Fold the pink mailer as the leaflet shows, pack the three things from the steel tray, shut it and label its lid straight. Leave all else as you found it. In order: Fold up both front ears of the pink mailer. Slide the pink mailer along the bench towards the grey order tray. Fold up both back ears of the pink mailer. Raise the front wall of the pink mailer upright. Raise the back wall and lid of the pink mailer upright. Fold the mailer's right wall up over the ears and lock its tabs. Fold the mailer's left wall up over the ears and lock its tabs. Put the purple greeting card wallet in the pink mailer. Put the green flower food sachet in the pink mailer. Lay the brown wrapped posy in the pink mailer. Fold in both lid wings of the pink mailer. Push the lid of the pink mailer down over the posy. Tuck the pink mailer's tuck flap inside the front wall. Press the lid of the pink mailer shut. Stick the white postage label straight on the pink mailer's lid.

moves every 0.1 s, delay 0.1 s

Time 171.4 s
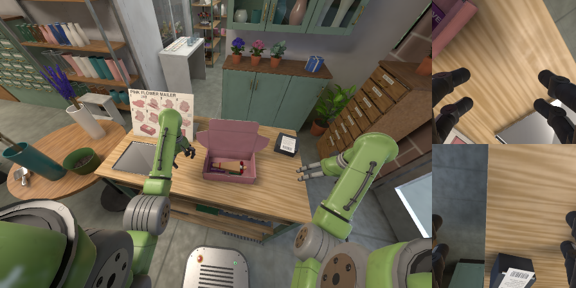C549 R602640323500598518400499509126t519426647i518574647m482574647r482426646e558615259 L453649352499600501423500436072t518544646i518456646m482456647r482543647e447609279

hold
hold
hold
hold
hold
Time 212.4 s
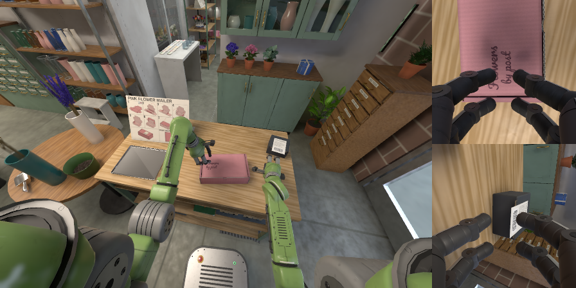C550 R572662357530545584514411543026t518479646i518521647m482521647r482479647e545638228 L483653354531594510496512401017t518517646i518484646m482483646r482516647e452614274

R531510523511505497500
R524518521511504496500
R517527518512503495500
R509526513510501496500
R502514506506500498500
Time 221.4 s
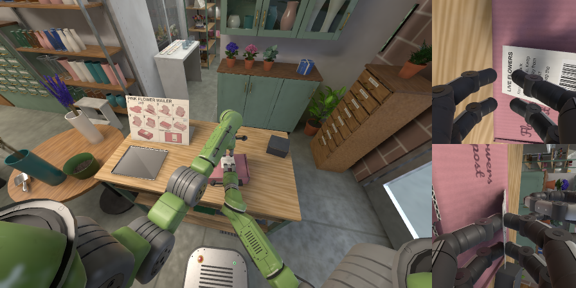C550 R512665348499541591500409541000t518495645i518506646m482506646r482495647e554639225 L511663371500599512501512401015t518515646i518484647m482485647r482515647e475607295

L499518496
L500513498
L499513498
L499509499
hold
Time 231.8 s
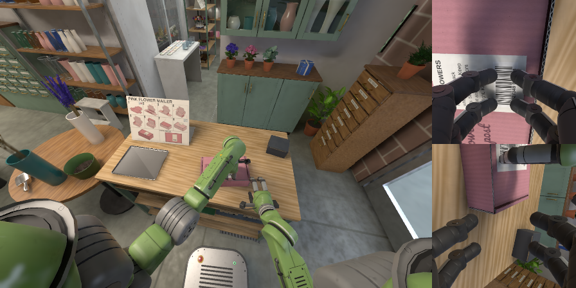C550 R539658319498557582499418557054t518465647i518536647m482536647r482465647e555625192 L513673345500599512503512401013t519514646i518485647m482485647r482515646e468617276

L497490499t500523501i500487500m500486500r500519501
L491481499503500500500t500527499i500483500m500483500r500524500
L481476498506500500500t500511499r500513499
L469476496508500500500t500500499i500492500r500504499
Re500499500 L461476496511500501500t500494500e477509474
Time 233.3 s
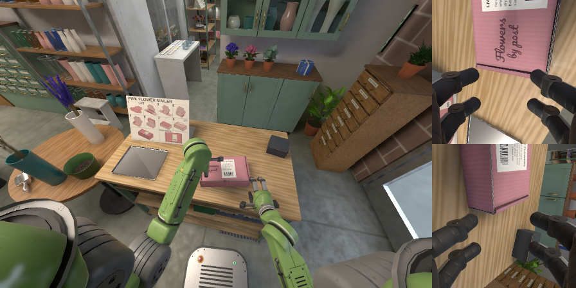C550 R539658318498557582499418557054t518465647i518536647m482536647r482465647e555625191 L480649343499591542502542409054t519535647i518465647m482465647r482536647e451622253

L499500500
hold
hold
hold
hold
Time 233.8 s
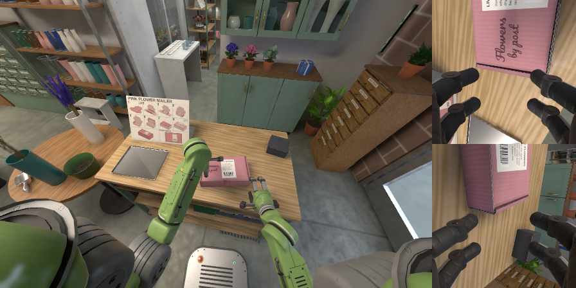C550 R540658319498557582499418557054t518465647i518536647m482536647r482465647e555625192 L480649343499591542502542409054t519535647i518465647m482465647r482536647e451622253

hold
hold
hold
hold
hold
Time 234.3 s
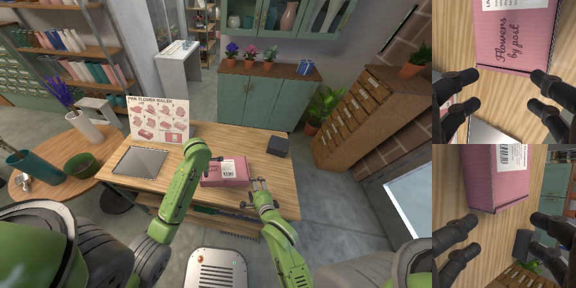C550 R540658318498557582499418557054t518465647i518536647m482536647r482465647e555625191 L480649343499591542502542409054t519535647i518465647m482465647r482536647e451622253

done
